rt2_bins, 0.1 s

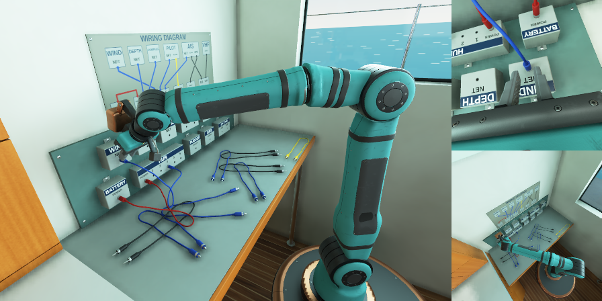R 714 299 210, 71 0 -71, 0 100 0, 24. Camera 107 696 531, 47 -76 -44, -86 -51 -4

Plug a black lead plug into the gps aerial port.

0 114 117 133 128 128 123 200
